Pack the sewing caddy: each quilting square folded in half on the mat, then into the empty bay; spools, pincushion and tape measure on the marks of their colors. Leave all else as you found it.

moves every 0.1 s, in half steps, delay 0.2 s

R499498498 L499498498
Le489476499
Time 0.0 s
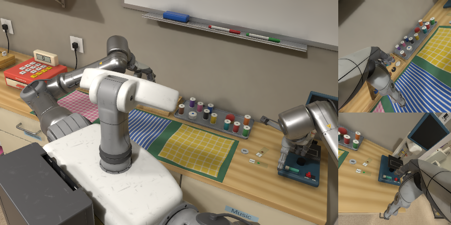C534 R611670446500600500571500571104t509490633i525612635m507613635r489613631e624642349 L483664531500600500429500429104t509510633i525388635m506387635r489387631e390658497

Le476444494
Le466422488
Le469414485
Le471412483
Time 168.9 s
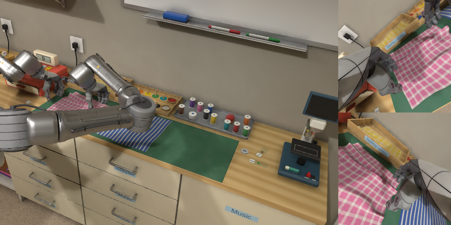C534 R429699551499600499536501593061t513514634i525594635m506588635r489589632e485650468 L380698563498600496454496411044t514479634i525419635m507419635r489418632e284621559

R495498489t500502500i500490500m500496500r500496500 L505506513
R495500489498500501500t500502500i500495500 L505506513
R496502491i500497500 L505506511
R496502491t500505500i500497500m500498500 L506506509
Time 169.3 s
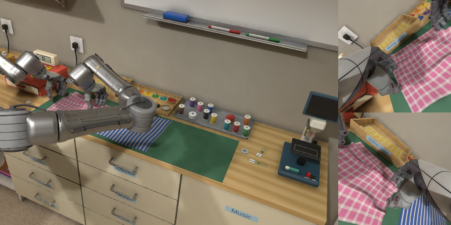C534 R428699549499600498535502593047t513518634i525582635m506581635r489582632e485650468 L381699566499600497454497411044t514479634i525419635m507419635r489418632e285623560

R496504491t500501500i500499500m500501500 L506508509
R496506491m500501500 L504510507
R496508493m500501500 L502510508
R497506495 L502506506
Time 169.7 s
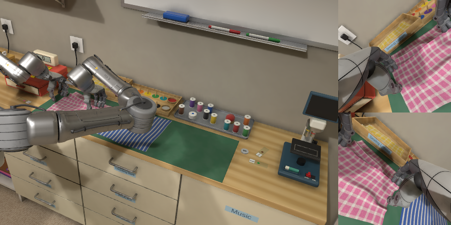C534 R428700547499600497535503593043t514521634i525581635m506581635r489581632e485651467 L383701568499600497454497411044t514479634i525419635m507419635r489418632e286625560

R499504496 L501504502
L500502500
hold
hold
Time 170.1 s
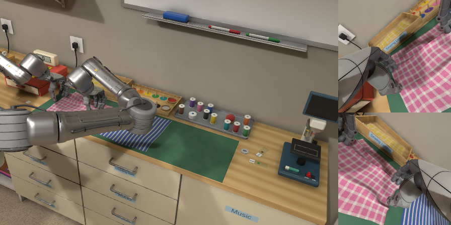C534 R427702547499600497535503593044t514521634i525581635m506581635r489581632e485652467 L383703569499600497454497411044t514479634i525419635m507419635r489418632e286626560

hold
R498500499 L499500498
R498504499 L499504498e506498500
R499510498 L498508499
R499514498 L499510498
R499514498 L499512498
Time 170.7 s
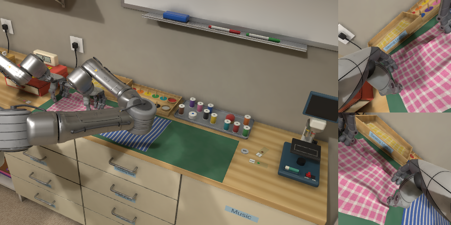C534 R427703547499600497535503593044t514521634i525581635m506581635r489581632e485652467 L383704569499600497454497411044t514479634i525419635m507419635r489418632e286626560

R499514498 L499512498
R499514498 L499512498
R497514497 L499510498
R497512497 L498508499
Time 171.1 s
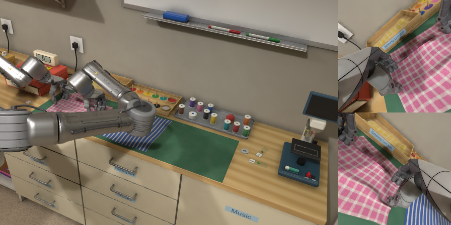C534 R427706547499600497535503593044t514521634i525581635m506581635r489581632e485654466 L383707569499600497454497411044t514479634i525419635m507419635r489418632e287628560

R499512496 L498506499
R499512496 L499504498
Ri500499500m501501502 Li500501500m499500500
Rm501501502
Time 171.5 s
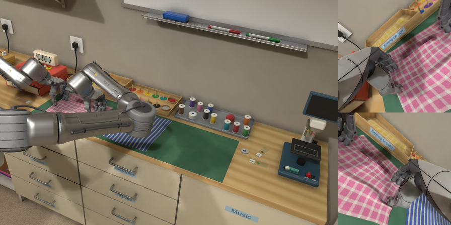C534 R428707547500600498536502593044t514521634i525581635m506580634r489581632e485654466 L383708569499600498454498411043t514479634i525419635m507420635r489418632e287629560

R498502499
hold
Rt500502500i500498500m500499501r500497500 L498502499t500499500i500502500m500501500r500502500
Rt501505500i500495500m500496500r500494500 Lt501495500i500505500m500505500r500505500
R497504497m500495500 L497502497r500505500
R497504495t501505500i500495500r500494500 L497502495i500505500m500505500r500505500
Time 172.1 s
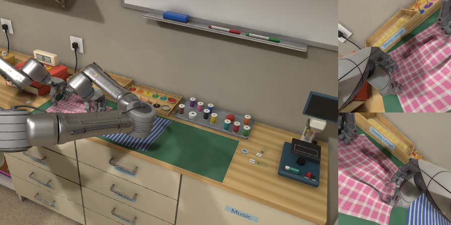C534 R428708547500600498536502593039t514523634i525578636m506578635r489577632e485655466 L383708569499600498454498411039t514477634i525420636m506422635r489422632e287629560

R496504491t501504500i500494500m500495500r500494500 L496502493t501496500i500501500m500505500r500505500
Rt501504500i500499500m500495500r500494500 L496504493m500505500r500505500
R496504493t501504500m500495500r500494499 L496504493t501497500m500505500r500505500
R496504493t501504500m500495500r500494499 L496504493t501496500m500505500r500505500
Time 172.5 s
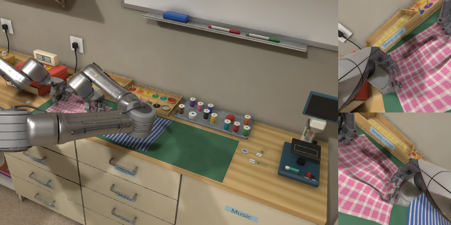C534 R427708546499600498536502593032t515528634i525580636m506573635r489570632e485655466 L383708568500600498454498411032t515472634i525419636m506429635r489428631e287629560

R496504493t501504500m500495500r500494500 Li500502499m500505500r500505500
R496504493t501504500i500497499m500495500 L497504495t501496500m500505500r500505500
R496504493t501504500i500497499m500495500r500495500 L496504493i500501499m500505500r500506500
R496504493t501504500i500498499m500495500r500494500 Lt501497500m500502500r500506500
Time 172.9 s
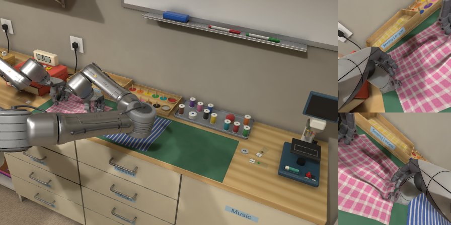C534 R427708546499600498536502593026t516533634i525582636m506568635r489564632e485655466 L383708568500600498454498411027t515469634i525418635m506433635r489433632e286629560

R496504493t501504500i500499500m500495500e498514499 L496502493t500497500i500499500m500500499r500506500
R496504493i500499500m500495500r500495500e498514499 L496504493t500497500r500506500
R496504493t501503500i500499500m500495500r500494500e498506501 Lt500497501r500506500
R496504493t501503500i500499500m500495500r500494500 L497502495t501497500i500499500m500499500r500506500
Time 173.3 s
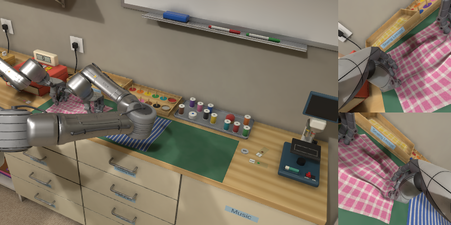C534 R427708545499600498536502593019t516537634i525585636m506561636r489557632e485656465 L382708567499600498454498411023t516465634i525417635m506433635r489441632e286629560

Rt501503500i500499500m500495500r500495500 L497502495t501496500m500499501r500506500
R497504495t501503500i500499500m500495500 L497504495t501495500i500499501
R496504493t501503501i501500500m500494500 L497504495
Rt501504500 Lt501496500
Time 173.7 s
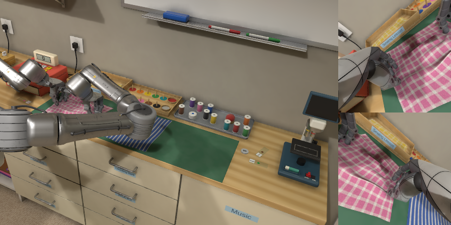C534 R426708544499600498536502593015t517540634i524588636m506556636r489551632e485656465 L382708567500600498454498411020t517460635i525415635m506432635r489448632e286630560

Rt501505500i501500500m500498499 L497504497t501495500
Rt501507499
Lt501496500
Rt501508499 Lt501496500
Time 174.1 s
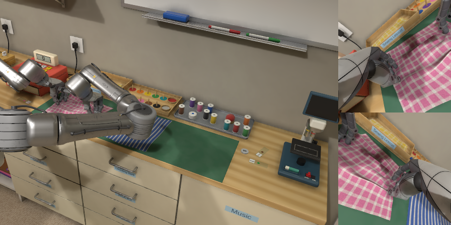C534 R426708544499600498535502593014t517542635i525588636m506556637r489551632e485656465 L382708566500600498454498411016t517456635i525415636m506432636r489448632e286630560

Rt501510497i499495500m500495498r500514500 Lt501496500r500498500
Rt503523490i499487498m500491495 Lt501487495i499509499m500505498r500482500
Rt504534482i498479496m499487493r500511500 Lt503475488i499517497m500509497
Rt504534481i499482496m499486493r500503500 Lt504470482i498523495m500511495
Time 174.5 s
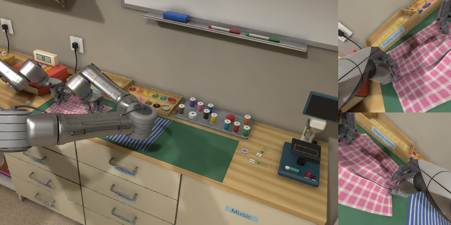C534 R426708544499600498535502593004t518549634i525580635m507557636r489563632e485656465 L382708566500600498454498411005t519446632i525416636m506434635r489439632e286630560

Rt504530484i499490498 Lt502479487m500508497
R499504498500500500500t502523487r500499500 Lt500488493r500500499
Rt502522488m498485494 Lt495522510i500497501m500493504r500501500
Rt502523487i499492498r500499500 Lt496519510i501501501m500496504r500505500
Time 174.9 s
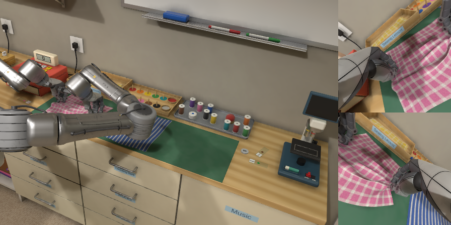C534 R426708544499600498535502594000t520558630i524573633m508557636r489564632e485656465 L382708566499600498454498411000t522432625i524424634m506443631r489431631e286630560

Rt502523487m498484493r500499500 Li501502501m500499503
Rt502523487i500491498r500499500 Lm500503501r500506500
Rt502523487r500499500 Lt500501500i500504500m500505500r500506500
Rt501519489i499488497r500499500 Li500505500m500505500r500506500
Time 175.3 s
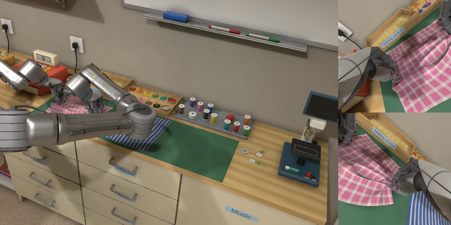C534 R426708544499600498535503594000t521563629i524576634m506548633r489563632e485656465 L382708566500600498454498411001t518450635i525425635m506440635r489436632e286630560

Rt501517490i499487497m500498499r500499500 Li500505500m500505500r500506500
Rt500514492 Li500506500m500506500r500506500
Rt500513492r500499500 Lt500498499i500502499m500504499r500503500
Rt500513492 Lt502484494i499508498m500506497r500499500
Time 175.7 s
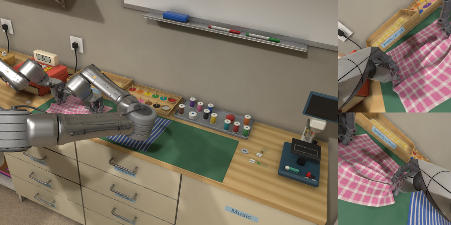C534 R426708544499600498535502594000t522569626i525578635m506542630r489562632e485656465 L382708567499600498454498411000t518451635i525429636m506443636r489443632e286629560

Rt500512493 Lt503471487i498514495m499509494
Rt500512493 Lt504465482i498518494m499512494
Rt500512493 Lt503472485m499510495
Rt500512492i498484496 Lt503474485
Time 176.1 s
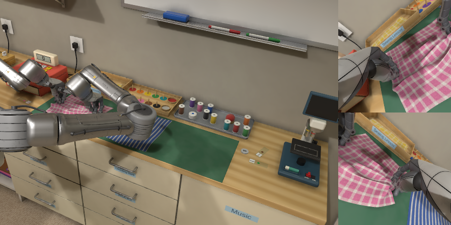C534 R426708544499600498535502594000t522570626i525578635m506542630r489561632e485656465 L382708566499600498454498411000t520441631i525432635m506453632r489442632e286630560

Rt500512492 Lt502476486
Rt500512492 Lt502476486
Rt500512492 Lt502476486
Rt500512492 Lt502476486
Rt500512492 Lt502476486
Rt500511493 Lt502477487i497516494
R499500498t498500499i498487497m501506502r500503500 L501500498t500489493i498511496m500494502r500496500
R500498500t495481505i499491499m501520504r500509500 L501498498t497512501i499502499m501484504r500489500
R500496500t493462508i499495500m501528505 L502496499t495529503i500496501m501474505
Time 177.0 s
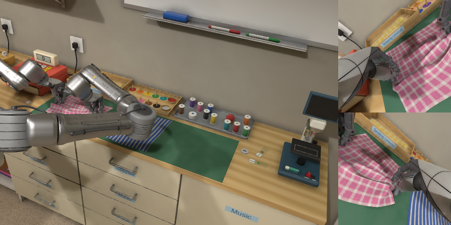C534 R426708544499600498535502594000t522569626i525578635m506544631r489563632e485656465 L382708566499600497454497411000t520441631i525432634m505452631r489440632e286630560

R500494500t493462508i500498501m501528505r500510500 L499494498t495528503i500494501m501477504r500488500
R500492500t494468504m500512501 L499492498t496523502m500487501r500492500
R500492500t496477500m500506500 L499492498m500495500
R500494500t498490500 L500492500
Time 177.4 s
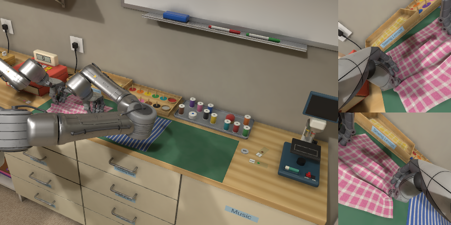C534 R427707544499600497535503594024t516532634i525573635m507572635r489573632e485655465 L382707566499600497454497411025t515468634i525427635m506428636r489428632e286629560

R500494500t500501500
L499496498
Rt501506500i500498500m500499500r500497500
Rt501508499i500495499m499497500r500494500
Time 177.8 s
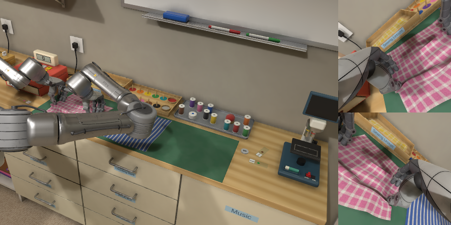C534 R427706545499600497535503594031t515526634i525573636m507574635r489574632e485655465 L382706566499600497454497411030t515472634i525426635m506427635r489426632e286628560

Rt501508498i500494498m499496499r500493500
Rt500505499i500496499r500494500
Rt499496501i500505501m500502500r500505500
hold
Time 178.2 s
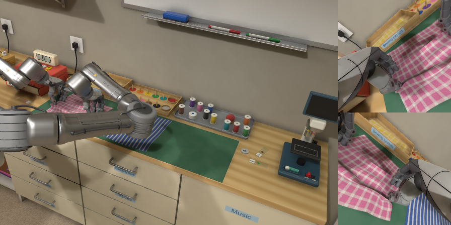C534 R427706545499600497535503594020t516533633i525567634m506570634r489567632e485655465 L382706566499600497454497411030t515472634i525426635m506427635r489426632e286628560

hold
R499494498 L498494499
R499488498 L497488497
R497480497 L497480495
